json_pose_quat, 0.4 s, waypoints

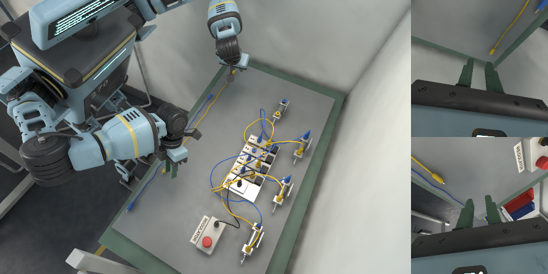R 519 -191 153, 9 -38 -92, 91 -34 23, 23. L 508 332 162, 1 50 -87, -99 -11 -7, 23. Base. Camera 798 -427 939, -27 44 -86, 87 49 -1
{"right": {"position": [0.519, -0.191, 0.153], "rotation": [0.186, 0.815, 0.545, -0.071], "gripper": 0.023}, "left": {"position": [0.508, 0.332, 0.162], "rotation": [0.197, -0.726, 0.637, 0.168], "gripper": 0.023}, "base": [0.000, 0.000, 0.000]}

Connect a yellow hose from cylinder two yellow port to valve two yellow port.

{"right": {"position": [0.474, -0.158, 0.140], "rotation": [0.270, 0.692, 0.624, -0.242]}, "left": {"position": [0.485, 0.396, 0.139], "rotation": [0.265, -0.663, 0.648, 0.264]}}
